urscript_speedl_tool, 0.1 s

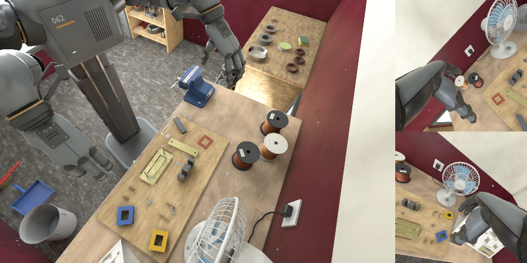R -221 413 162, -1 100 0, 75 1 -66, 60, tips 17 7 124, 27 83 125, 6 84 125, -13 40 67. L 83 393 455, 0 100 0, -72 0 69, 96, tips 17 13 122, 29 -106 123, 6 -107 125, -18 -107 121. Camera 790, 4 86 51, 100 -5 0

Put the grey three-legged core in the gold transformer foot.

speedl(in_tool([0.150, 0.089, 0.191, -0.09, 0.01, -0.11]), a=5) # right
rq_move(116) # right
set_thumb([0.000, -0.041, 0.001]) # right
set_index([-0.004, -0.040, 0.000]) # right
set_middle([0.000, -0.037, 0.000]) # right
set_ring([0.000, 0.000, 0.000]) # right
speedl(in_tool([0.000, 0.000, 0.000, 0.00, 0.00, 0.00]), a=5) # left
rq_move(0) # left
set_thumb([0.000, 0.000, 0.000]) # left
set_index([0.000, 0.000, 0.000]) # left
set_middle([0.000, 0.000, 0.000]) # left
set_ring([0.000, 0.000, 0.000]) # left
